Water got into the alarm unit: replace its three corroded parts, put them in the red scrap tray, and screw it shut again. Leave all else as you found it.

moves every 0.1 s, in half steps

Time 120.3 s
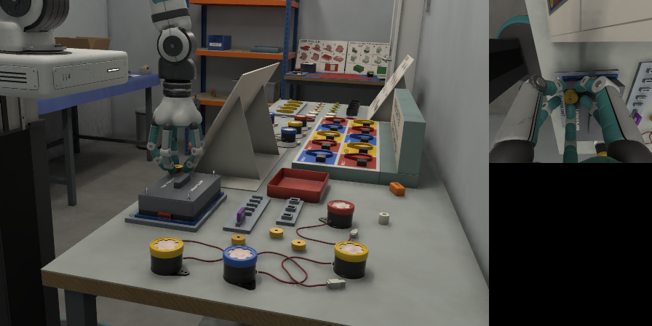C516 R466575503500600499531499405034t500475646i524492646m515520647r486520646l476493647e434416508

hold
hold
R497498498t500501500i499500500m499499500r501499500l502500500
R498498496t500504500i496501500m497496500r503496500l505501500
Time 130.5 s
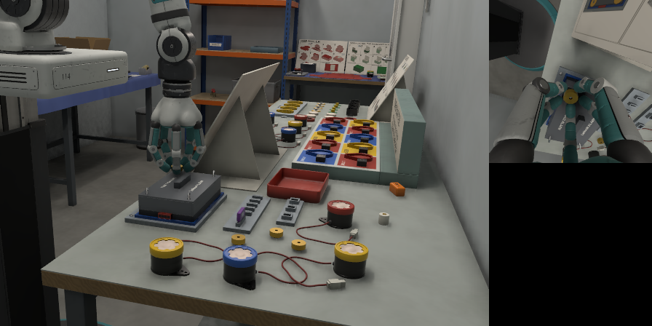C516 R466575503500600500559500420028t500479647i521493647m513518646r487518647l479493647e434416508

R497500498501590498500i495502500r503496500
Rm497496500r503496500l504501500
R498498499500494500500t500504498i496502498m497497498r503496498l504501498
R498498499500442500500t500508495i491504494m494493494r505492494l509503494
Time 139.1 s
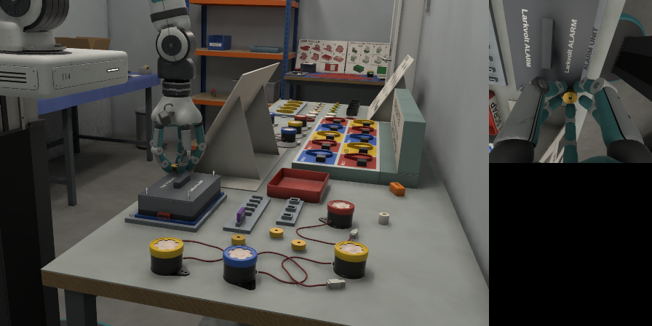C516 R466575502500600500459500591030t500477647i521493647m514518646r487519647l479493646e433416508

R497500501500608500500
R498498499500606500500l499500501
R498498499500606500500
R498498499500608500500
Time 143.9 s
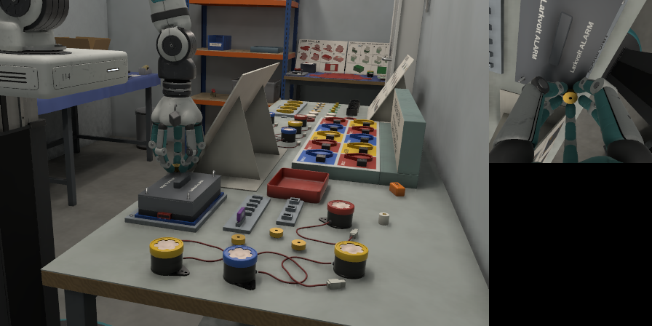C516 R466575503499600500442500581028t500478646i521493646m513518646r487518646l479493646e433416508

R498498499498608499500i501500500
R497498501501608498500t500499501
R497498501501608498500
R498500499500608500500
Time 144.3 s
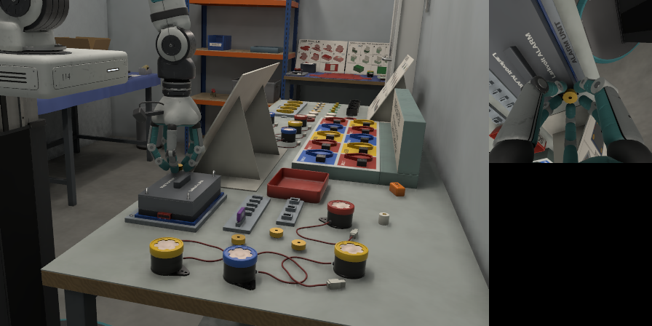C516 R466575503500600500517500599030t500477647i522493646m514518646r487519646l478493647e433416508

R498500499500608500500
R498498499500606500500
R497498498501606498500
R498498499501608498500
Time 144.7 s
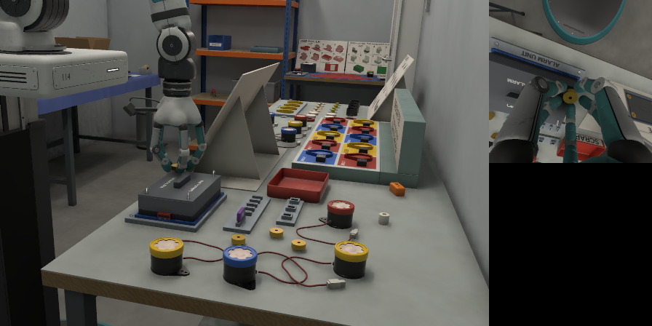C516 R466575503500600500582500557030t500477647i522493646m514518646r487519646l478493647e433416508

R498498499500608500500
R498498499500608500500
R498500499500608500500
R497500498500608500500
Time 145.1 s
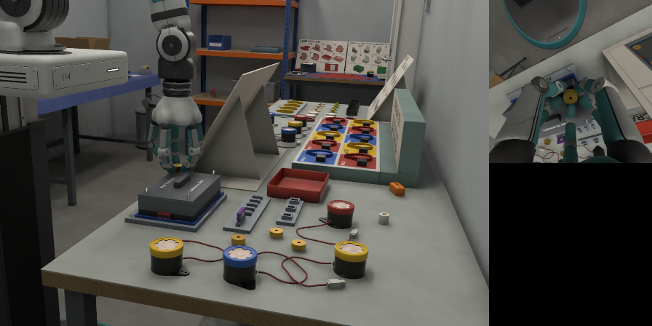C516 R466575503500600500598500482030t500477647i522493646m514518646r487519646l478493647e433416508

R498498499501606498500
R498498499501606498500t500502500i499500500m499499500r500499500l502500500
R498498499500608500500t500505500i496501500m497497500r502497500l505501500
R497498498500600500500t500505500
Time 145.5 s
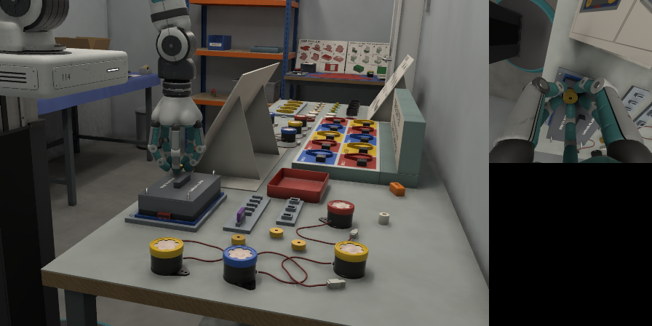C516 R466575503500600500556500417027t500479647i521493646m513518646r487518646l479493647e433416508

R497498498500560500500t500504500i496502500m497496500r503497500l505502500
R498498499500512500500t500502499i498501499m499498499r501499499l502501499
R498498499500456500500t500506497i493503496m496494496r504494496l507502496
R498500499500416500500t500509495i488504493m493490493r507490494l512504493
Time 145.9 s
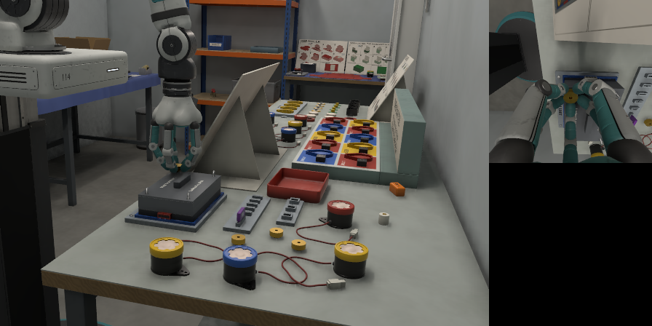C516 R466575503499600500545500411022t500482647i518494646m511515646r489515646l483494646e433416508

R498498499500398500500t500507496i490502495m494492495r506492495l510504495
R498498499500394500500t500508495i489502494m494491494r507492494l510504494
R498498499500392500500t500509495i488502494m493490494r508491494l511505493
R498496499500394500500i487503493m493489493l512505493
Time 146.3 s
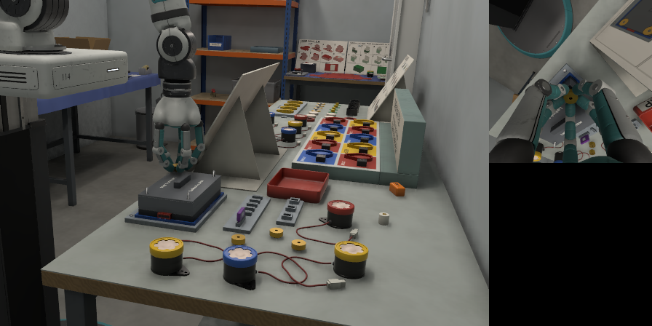C516 R466575503500600499594500467020t500483646i517495645m510515645r489514645l484494646e434416508

R498496499500394500500r508491494
R498496499500394500500
R497498501500394500500i487502493
R497498501500394500500
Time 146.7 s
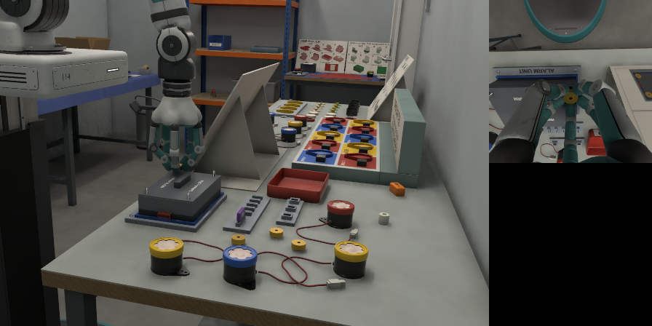C516 R466575503500600499591500542020t500483646i517495645m510515645r489515645l484494646e433416508

R497496501500394500500
R498496499500394500500
R498496499500394500500
R498496499500394500500
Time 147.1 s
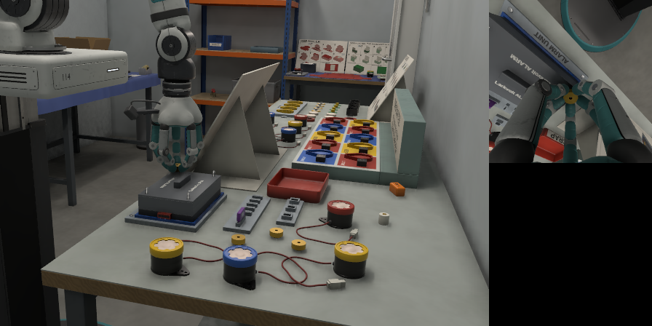C516 R466575503500600500535500594020t500482646i517494645m510515645r489514645l484494646e433416508

R496496499500394500500
R496496499500394500500
R497498501499394502500
R498498499499394502500
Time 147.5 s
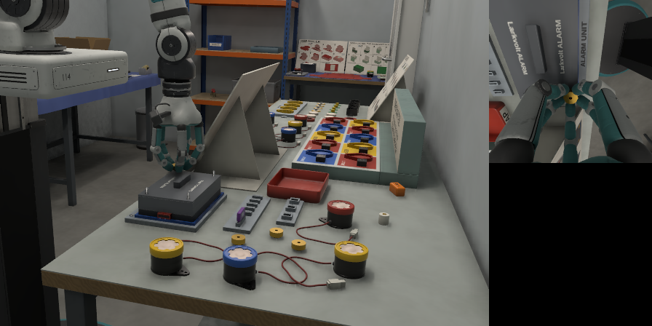C516 R466575503500600500459500591020t500482646i517494645m510515645r489514645l484494646e433416508

R497496498500394500500
R497496498500400500500t500507496i490501495m495492495r506493495l509505495
R498496499500434500500t500502499i497500499m498497499r502498499l503502499
R497498501500470500500t500499500i501500500m500501500r500501500l500499500
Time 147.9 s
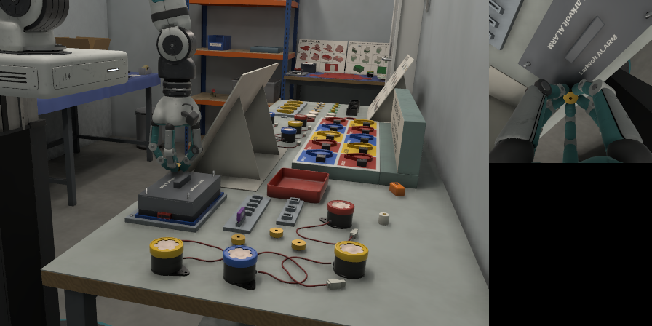C516 R466575503500600499411500546021t500482646i518494646m511515646r489515645l483494646e433416508

Rl499500500
Ri500500499m500500499r500501499l499500499
Rt500499499i500500499m501501499r499501499
Rt500498500i502499500m502502500r499502500l498500500
R498498499501508498500t500498500i502499500
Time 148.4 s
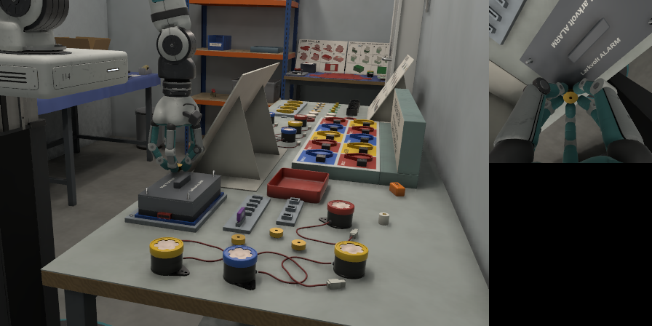C516 R466575503500600499410500543025t500479646i520494646m512517645r488516645l481493646e433416508

R498498499501544498500t500499500m501500500r500500501
R497498498503582499500t500499500m500500501r499501500l498499500
R497498498503602499500t500499501i501500501m501501501r499501501
R498498499500608500500t500498501l498500501
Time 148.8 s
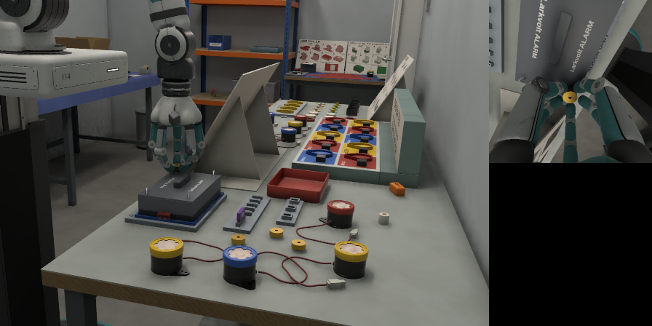C516 R466575503500600501442500581028t500478646i521493646m513518646r487518646l480493646e433416508

R498498499500608500500r499501501
R498498499500608500500
R498498499500608500500
R498498499502606501500
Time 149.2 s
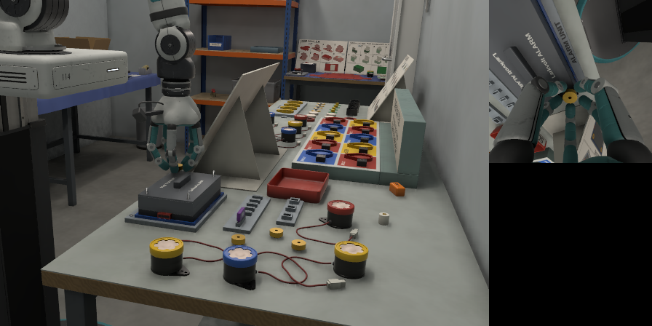C516 R466575503500600500517500599030t500476647i522493647m513518646r486518646l478493647e433416508

R498498499502606501500
R498500499500608500500
R498500499500608500500
R497498498500608500500
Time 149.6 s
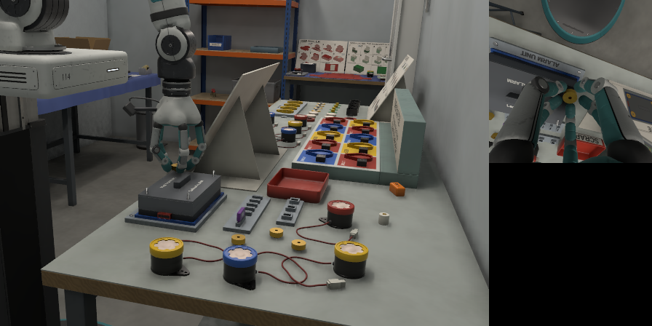C516 R466575503500600500582500557030t500476647i522493647m513518646r486518646l478493647e433416508

R497498498500608500500
R498498499500606500500
R498498499500606500500
R498498499501608498500
